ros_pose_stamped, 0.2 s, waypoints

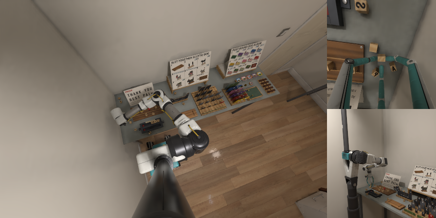R 448 250 22, 12 2 -99, 37 93 6, 26, tips 0 -20 199, 17 11 200, -16 9 199. Base. Camera 31 -19 1140, 34 -11 -93, -31 -95 0
pose: {position: {x: 0.4484, y: 0.2504, z: 0.0220}, orientation: {x: 0.192, y: 0.979, z: 0.021, w: 0.059}}
gripper: {position: 0.0263}
thumb: {thumb_x: 0.0000, thumb_y: -0.0202, thumb_z: 0.1994}
index: {index_x: 0.0168, index_y: 0.0109, index_z: 0.1996}
middle: {middle_x: -0.0159, middle_y: 0.0093, middle_z: 0.1991}
base: {forward: 0.0000, left: 0.0000, turn_left: 0.000}

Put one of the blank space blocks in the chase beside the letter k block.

pose: {position: {x: 0.4487, y: 0.2499, z: 0.0213}, orientation: {x: 0.193, y: 0.979, z: 0.021, w: 0.059}}
gripper: {position: 0.0072}
thumb: {thumb_x: 0.0000, thumb_y: -0.0144, thumb_z: 0.1977}
index: {index_x: 0.0114, index_y: 0.0064, index_z: 0.1973}
middle: {middle_x: -0.0110, middle_y: 0.0066, middle_z: 0.1970}
base: {forward: 0.0001, left: 0.0000, turn_left: 0.000}
